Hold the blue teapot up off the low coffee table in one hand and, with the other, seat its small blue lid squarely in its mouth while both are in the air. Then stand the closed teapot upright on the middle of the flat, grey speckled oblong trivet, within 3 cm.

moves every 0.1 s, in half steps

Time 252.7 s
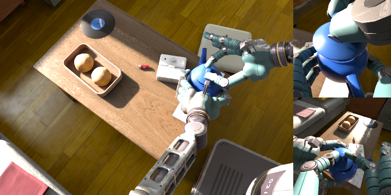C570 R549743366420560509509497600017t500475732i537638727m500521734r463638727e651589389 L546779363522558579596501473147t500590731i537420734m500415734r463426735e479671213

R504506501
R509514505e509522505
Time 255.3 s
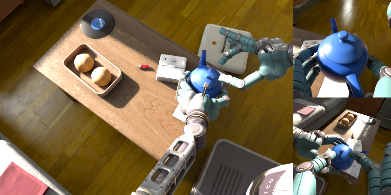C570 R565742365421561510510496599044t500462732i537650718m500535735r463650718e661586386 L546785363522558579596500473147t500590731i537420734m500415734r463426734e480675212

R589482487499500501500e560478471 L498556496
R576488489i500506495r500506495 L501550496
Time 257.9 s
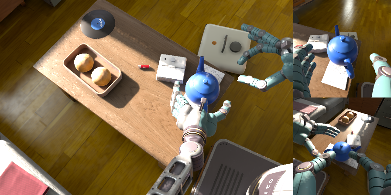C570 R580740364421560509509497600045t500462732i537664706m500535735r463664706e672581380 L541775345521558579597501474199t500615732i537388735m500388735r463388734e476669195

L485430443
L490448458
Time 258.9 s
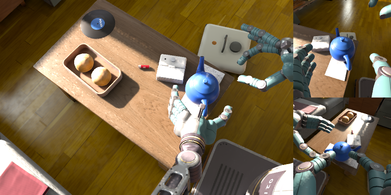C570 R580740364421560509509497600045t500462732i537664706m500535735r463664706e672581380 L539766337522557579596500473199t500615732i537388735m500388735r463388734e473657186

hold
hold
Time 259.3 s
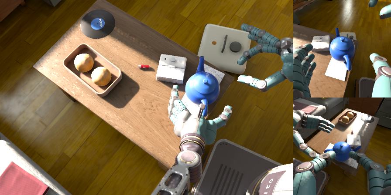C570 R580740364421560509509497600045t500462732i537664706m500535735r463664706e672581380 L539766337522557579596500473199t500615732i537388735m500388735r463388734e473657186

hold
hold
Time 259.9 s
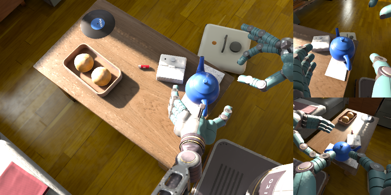C570 R580740364421560509509497600045t500462732i537664706m500535735r463664706e672581380 L539766337522557579596500473199t500615732i537388735m500388735r463388734e473657186

done
